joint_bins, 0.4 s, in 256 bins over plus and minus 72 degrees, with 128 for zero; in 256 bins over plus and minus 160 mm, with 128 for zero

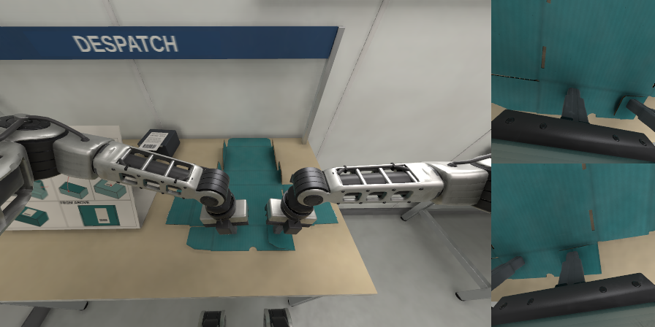R joints 69 43 -99 124 65 -70 85, 311 -98 842, 1 17 -99, -2 -99 -17, 0. L joints 82 24 -113 115 71 -62 94, 317 30 835, 0 -14 -99, -3 -99 14, 0. Torso joints 436. Base. Head -1 46. Camera 119 -2 1311, 70 -2 -72, -3 -100 0

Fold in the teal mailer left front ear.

125 127 127 125 125 130 128 0 137 144 129 141 134 121 121 0 128 128 128 128 128 128
